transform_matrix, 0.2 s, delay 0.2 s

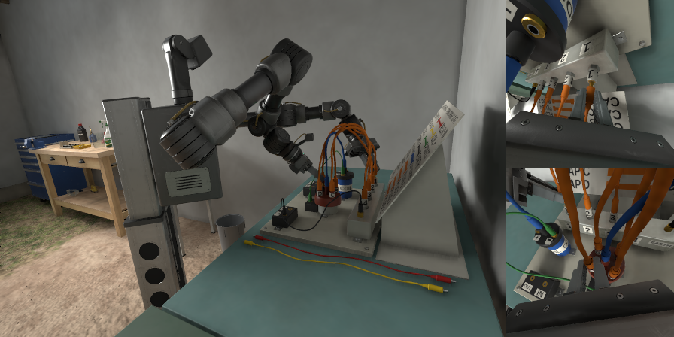R 487 -32 934, 70 -13 -70, -18 -98 0, 14. L 699 -20 935, 6 -71 -71, 100 8 0, 14. Base. Camera 125 -897 1237, 13 96 -26, 98 -16 -9
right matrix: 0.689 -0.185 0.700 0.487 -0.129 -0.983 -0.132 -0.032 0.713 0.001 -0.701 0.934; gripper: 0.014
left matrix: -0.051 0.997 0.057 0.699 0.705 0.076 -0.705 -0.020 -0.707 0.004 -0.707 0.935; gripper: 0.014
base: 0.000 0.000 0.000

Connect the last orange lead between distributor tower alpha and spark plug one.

right matrix: 0.695 -0.183 0.695 0.487 -0.128 -0.983 -0.130 -0.032 0.707 0.001 -0.707 0.930; gripper: 0.000
left matrix: -0.053 0.997 0.054 0.699 0.707 0.076 -0.704 -0.020 -0.706 0.001 -0.709 0.931; gripper: 0.000
